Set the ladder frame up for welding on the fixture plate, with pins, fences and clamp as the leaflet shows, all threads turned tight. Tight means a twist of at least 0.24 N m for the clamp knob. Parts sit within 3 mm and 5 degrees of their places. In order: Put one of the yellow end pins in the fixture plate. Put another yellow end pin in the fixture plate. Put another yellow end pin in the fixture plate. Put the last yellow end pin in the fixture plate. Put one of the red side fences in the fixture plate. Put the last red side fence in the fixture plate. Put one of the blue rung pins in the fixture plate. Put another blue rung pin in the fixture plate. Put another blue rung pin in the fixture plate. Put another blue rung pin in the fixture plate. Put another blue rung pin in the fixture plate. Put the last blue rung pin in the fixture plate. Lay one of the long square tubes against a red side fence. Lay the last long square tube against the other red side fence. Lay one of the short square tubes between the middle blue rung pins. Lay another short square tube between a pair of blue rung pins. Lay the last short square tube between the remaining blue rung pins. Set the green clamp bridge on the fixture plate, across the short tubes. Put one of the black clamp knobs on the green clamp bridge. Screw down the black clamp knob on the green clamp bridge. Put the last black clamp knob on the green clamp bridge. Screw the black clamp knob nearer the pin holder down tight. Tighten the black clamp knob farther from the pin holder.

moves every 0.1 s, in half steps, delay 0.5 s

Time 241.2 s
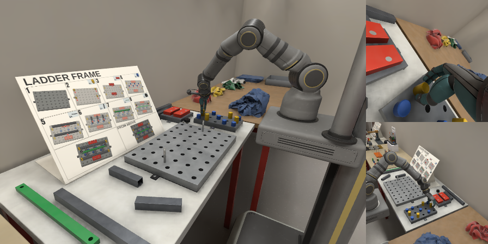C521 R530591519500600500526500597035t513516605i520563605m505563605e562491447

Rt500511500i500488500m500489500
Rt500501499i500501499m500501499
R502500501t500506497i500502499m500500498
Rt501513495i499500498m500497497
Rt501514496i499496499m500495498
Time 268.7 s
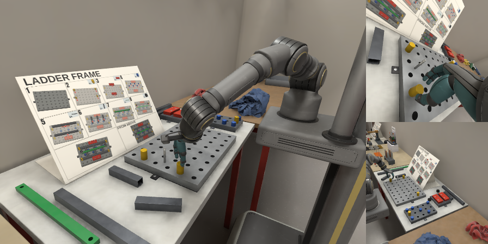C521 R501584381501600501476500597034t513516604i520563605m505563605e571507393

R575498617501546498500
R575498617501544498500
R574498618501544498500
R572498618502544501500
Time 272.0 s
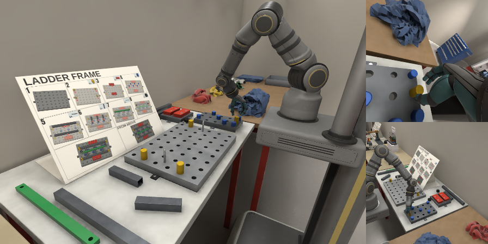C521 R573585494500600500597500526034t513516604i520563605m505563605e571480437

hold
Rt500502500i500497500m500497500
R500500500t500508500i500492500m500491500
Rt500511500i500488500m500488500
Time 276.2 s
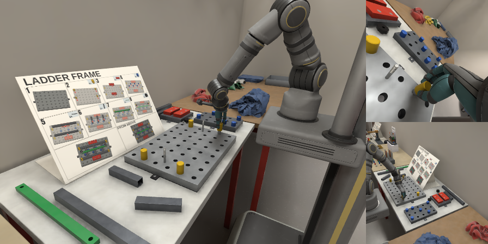C521 R544587456501600501550498587016t513524604i520552605m505553606e577478414

hold
R501506503
R501514503
R501516503
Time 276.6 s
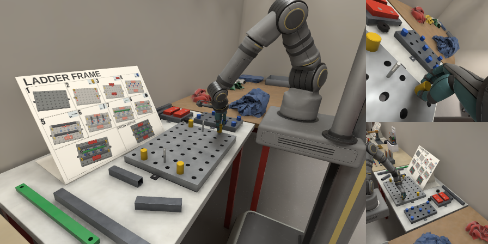C521 R544589456501600501550498587016t513524604i520552605m505553606e576479414

R499514502t501511497i499494498m500493497
R500508500t500504499i500498499m500498499
Rt500499500i500501500m500501500
Rt500499500i500502500
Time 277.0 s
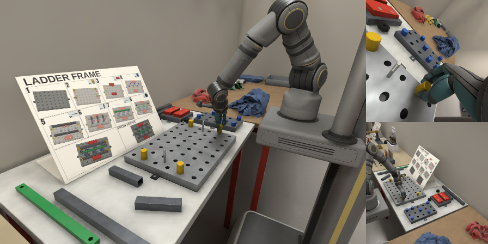C521 R544590456501600501550498587016t512524604i520552605m505554606e576480414

Rt500498500i500502500m500502500
Rt500498500i500502500m500502500
Rt500494500i500507500m500507500
Rt500493500i499509500m500508499
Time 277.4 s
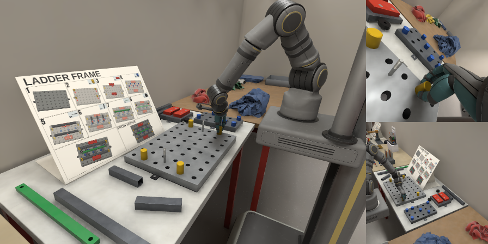C521 R544592456501600501550498587018t512523604i521553605m505554606e574481413

Rt501495500i499507500
Rm501503500
R501498503
R501486503
R501470503t500497501i500503500m500502500
R499444504500498500500t500492501i500508500m500508500
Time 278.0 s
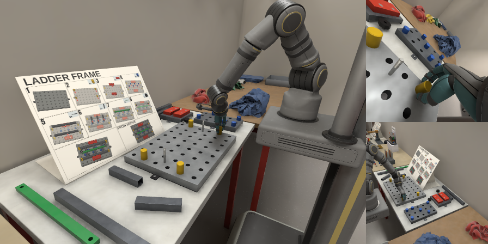C521 R544592456501600501550498587030t512518604i521560605m505561606e574481413

R495426507500494500500t500489501i500511500m500511500
R486432520501486498500t500491500
R474454535501480498500
R460478551500470500500
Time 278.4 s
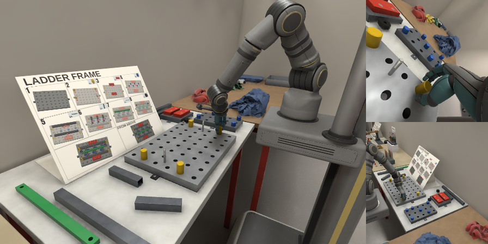C521 R544592456501600501550498587035t513515604i520563605m505564606e575481413

R450492562498460499500
R444500573498454499500
R437504579500452500500
R435504585500450500500
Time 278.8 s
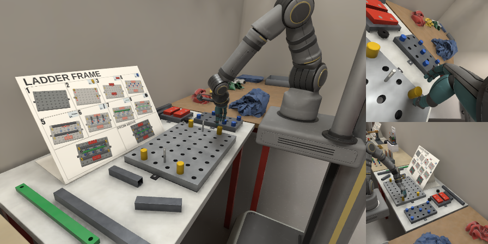C521 R543581457501600501547498588054t513506605i520573605m506573606e581475416

R432504586499450502500
R432506586499450502500
R432506586499450502500
R432506586499450502500
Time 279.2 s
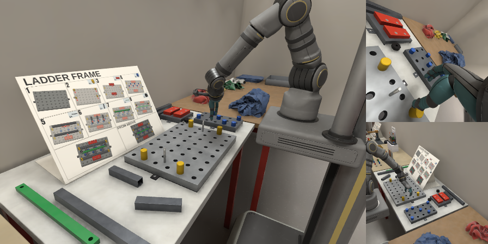C521 R535578466501600501528499596058t513504605i520574605m506575606e580474420

R432506588499450502500
R432506588499450502500
R431506585499450502500
R431506585499450502500
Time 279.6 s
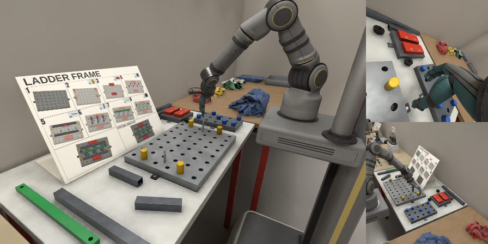C521 R524579481501600501499499600058t513504605i520574605m506575606e574477425

R432506586499450502500
R432506586499450502500
R432504586499450502500
R431504585499450504500
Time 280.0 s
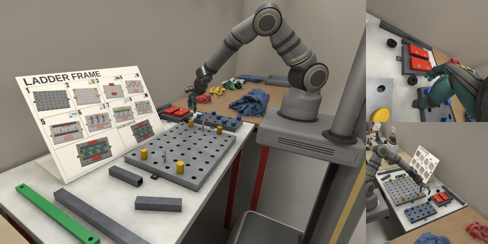C521 R512580495501600500470500595058t513504605i520574605m506575606e569481436

R433506584499450504500
R440510576499454504500
R453516564499460504500
R472524543499472504500
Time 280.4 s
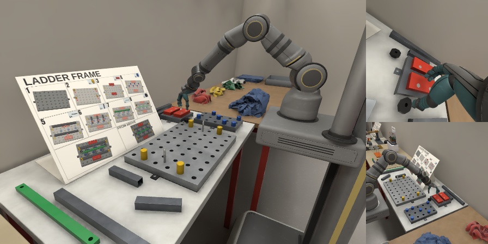C521 R500582509502600500443501582058t513504605i520574605m506575606e568486454

R486528527499482504500
R494522511
R498512506499496502500
hold
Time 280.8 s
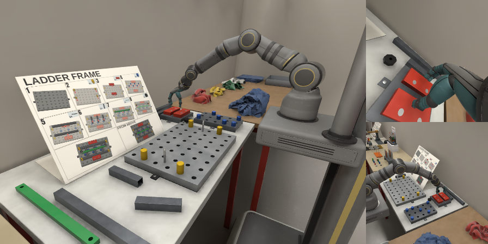C521 R489583523502600500422501562058t513504605i520574605m506575606e571499475

R500500500
hold
hold
hold
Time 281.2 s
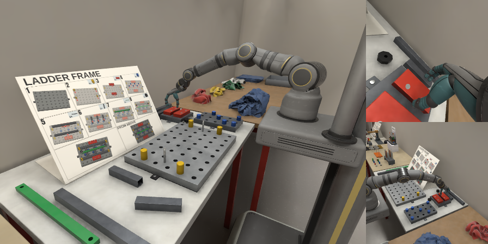C521 R485587529501600500414501551058t513504605i520574605m506575606e572511482

R501500498
hold
hold
R500498500
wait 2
R500512500
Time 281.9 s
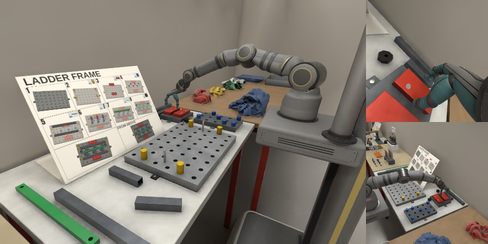C521 R485588529500600500414500550058t513504605i520574605m506575606e572512483

R500526500
R500538500
R500538500
R500526500
R500512500
hold
Rt500502500i500498500m500497500
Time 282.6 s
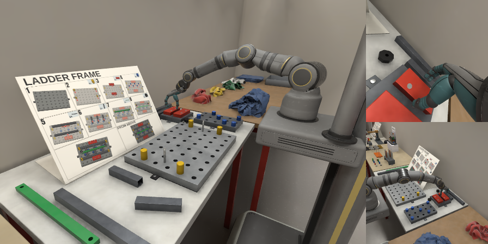C521 R485590529500600500414500550058t513504605i520574605m506575606e572513482

Rt500504500i500495500m500495500
hold
Rt500504500i500495500m500495500
Rt500504500i500495500m500495500
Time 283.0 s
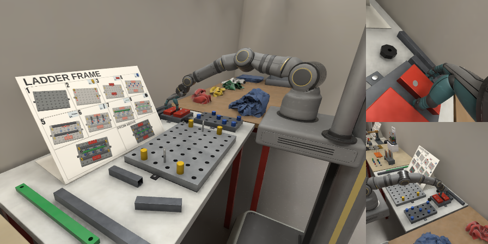C521 R485595529500600500414500550058t513504605i520574605m506575606e571517482

Rt500504500i500495500m500494500
Ri500498500m500497499
R502500501500498500500t501516498i500493499m500493498
Rt502527495i499488498m499488496
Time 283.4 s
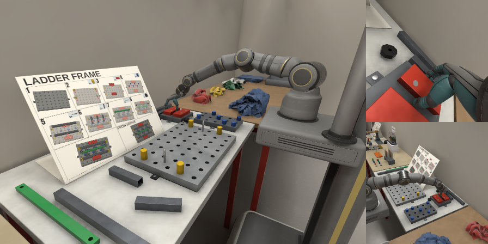C521 R485595529500600500414500550051t513507605i520571605m505571606e571517482

Rt502530493i499486498m499486496
Rt502531492i499484497m499484495
R500498500m500484496e506504506
Ri499483497e513508511
Re514510514
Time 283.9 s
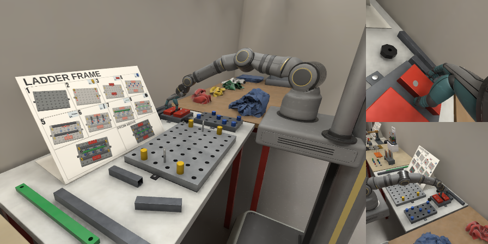C521 R485595529500600500413500550045t513509605i520567605m506568605e571517482

R500496500e515508512
R500486500e510498508
R500470500e509484503
R500444500e514468503
R502426494
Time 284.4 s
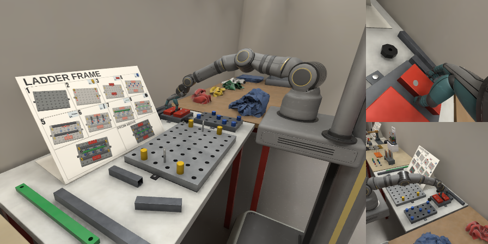C521 R485595529500600500413500550044t513510605i520567605m506567605e572517483

R506416472
R510424442
R513448405
R519476379
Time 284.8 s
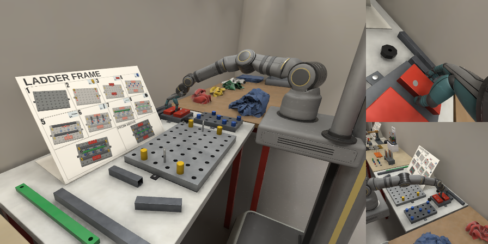C521 R485594529500600500413500550044t513510605i521567605m506567605e574518485

R521494365
R525500360
R527502361
R529502362
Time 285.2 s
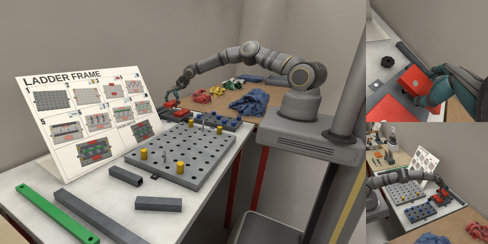C521 R485581525500600500413500550044t513510605i521567605m506567605e577507485

R533502363e489444390
R537500364e495452390
R543500365e504460391
R549502367e512464396
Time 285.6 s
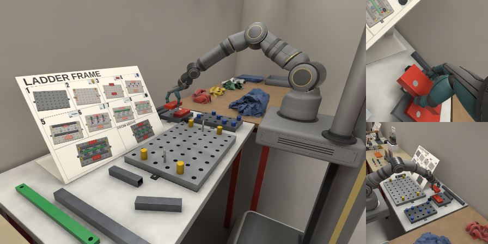C521 R488579503500600500413500550044t513510605i521567605m506567605e576490473

R556504369e523470413
R561504373
R567504375
R572504379
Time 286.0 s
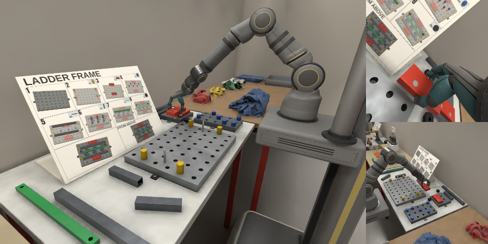C521 R494579479500600500413500549044t513510605i521567605m506567605e574480454

R575504381t504531492i498484497
R579504384
R579504384
R579504388
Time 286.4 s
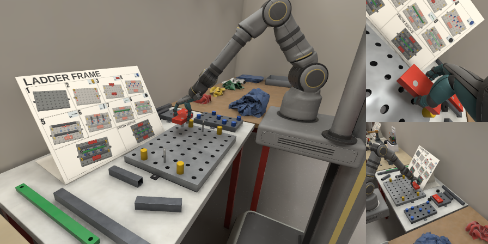C521 R502580456500600500413500549044t513510605i521567605m506567605e577474438

R572510396
R562518412
R541528440
R522528468
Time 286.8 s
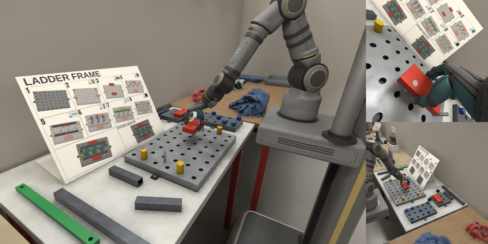C521 R515581435500600500413500550044t514510605i520567605m506567605e584470431

R508520490
Rt501531492
R501500503
hold
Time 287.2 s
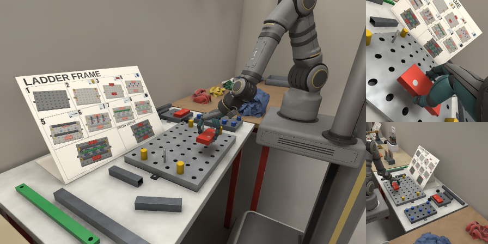C521 R528583417499600500413499550044t514510605i520567605m506567605e587468426

hold
hold
hold
R501496504
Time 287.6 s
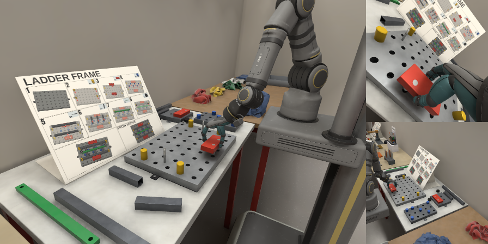C521 R530587413500600500413500550044t514510605i520567605m506567605e585471423

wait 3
R501502504502500501500
R502508507
R502516507
R501520504
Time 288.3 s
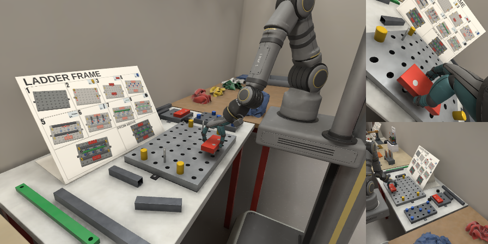C521 R530587413500600500413500550044t514510605i520567605m506567605e585470423

R499518502t500531492
R499514502
hold
hold
hold
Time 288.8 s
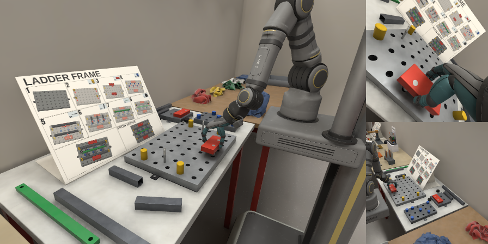C521 R531588414500600501413499550044t514510605i520567605m506567605e583471423

R501504503
R501512503
R501516503
R501516503t500524495i499488498m499488497
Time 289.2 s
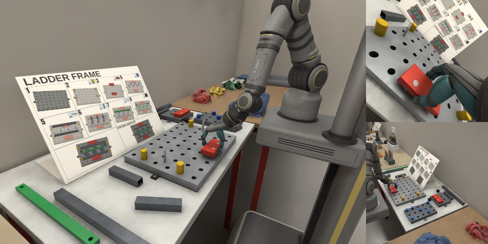C521 R531592413500600501413499550044t513510605i520567605m506567605e581473422

Rt500508499i499496499m500496499
Rt500499500i500501500m500501500
Rt500499500
Rt500498500i500502500m500502500
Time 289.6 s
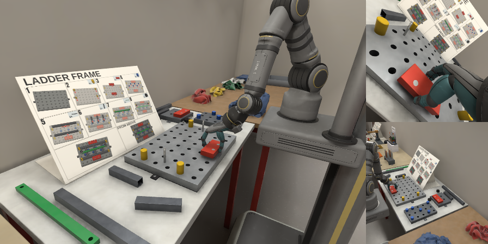C521 R531593413500600501413499550044t513510605i520567605m506567605e580474421

Rt500498500i500502500m500502500
Rt500494500i500506500m500506500
Ri500507500m500507500
Rt499497500i500504500m500504500
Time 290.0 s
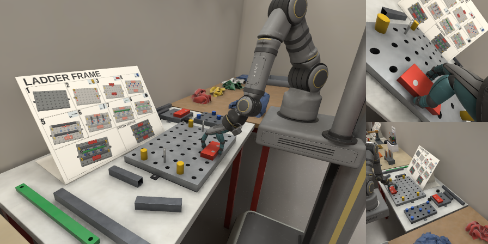C521 R530594413500600501413499550047t514508604i520568605m506568605e579475421

hold
R499496502t499501500m499500500
R499484502
R499468502t500501500
R499440502
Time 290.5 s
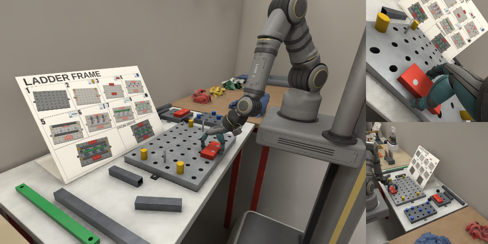C521 R531595414500600501413499550059t513503605i520575605m506574605e579475421

R499420502
R499420502
R501438503
R501464503
hold
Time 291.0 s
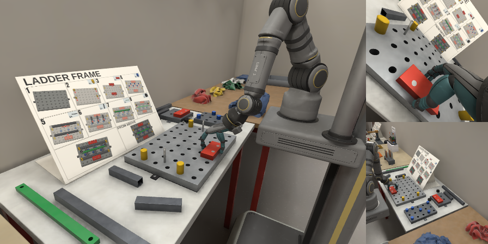C521 R531593414500600501413499550059t513503605i520575605m505575605e580474421

hold
hold
hold
B500504500
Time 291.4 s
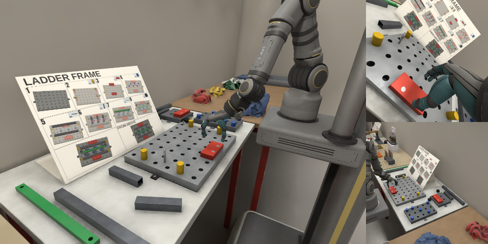C521 R531580414499600501413499550059t513504604i520575605m505575605e590467426

B501513500
B502523500
B503532500
B503541500
B503549500
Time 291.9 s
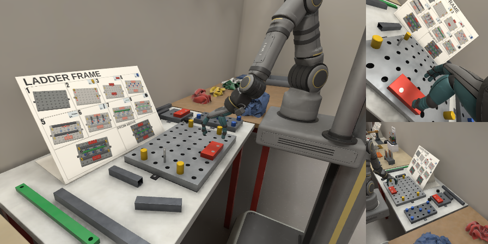C521 R531578414500600501413499550059t513504604i520575605m505575605e592466426

B504556500
B505562500
B505567500
B505571499
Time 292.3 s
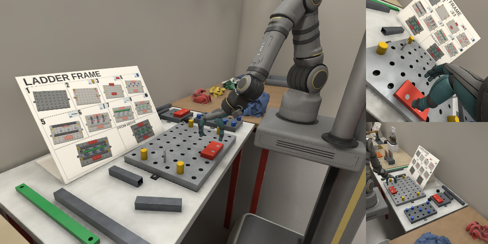C521 R526578407500600501413499550059t513504604i520575605m505575605e587466420

B505573499
B506574500
B506574500
B506573500
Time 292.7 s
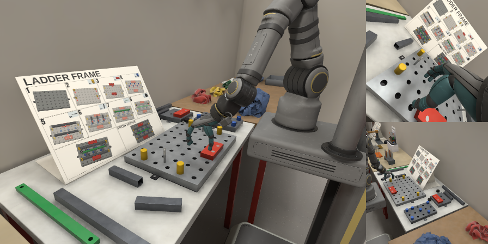C521 R514578389500600501413499550059t513504604i520575605m505575605e575466401

B505570500
B505565500
B504560499
B504554499
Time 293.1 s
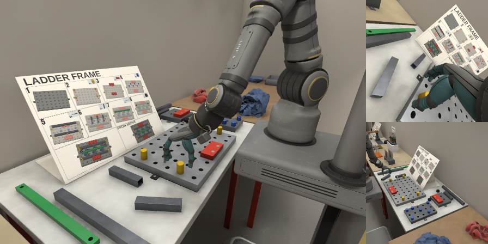C521 R497578364500600501413499550059t513504604i520575605m505575605e559466377

B503547500
B503538500
B502529500
B502520500
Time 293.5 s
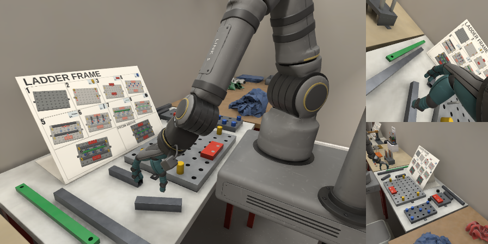C521 R481578340500600501413499550059t513504604i520575605m505575605e543466353

B501510500
B500500500
B498490500
B496480500
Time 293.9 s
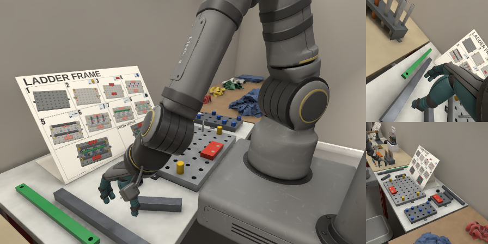C521 R470578324500600501413499550059t513504604i520575605m505575605e532466337

B494471500
B493462500
B491454500
B490447500
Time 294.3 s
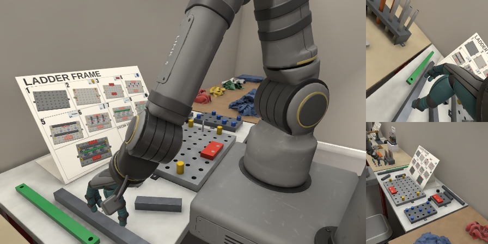C521 R467578320500600501413499550059t513504604i520575605m505575605e529466333

B489441500
B488436500
B487431499
B486428499
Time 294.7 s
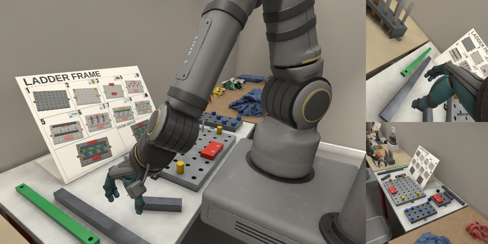C521 R475578328500600501413499550059t513504604i520575605m505575605e536466341

B486427500
B486427500
B486428500
B486430500
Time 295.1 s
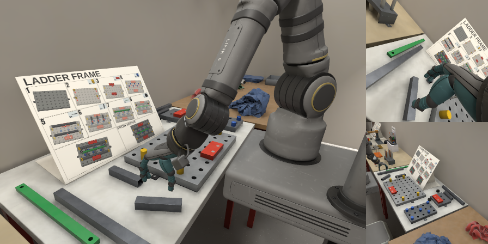C521 R490578346500600501413499550059t513504604i520575605m505575605e551466359

B487433500
B488438500
B490444499
B491451499
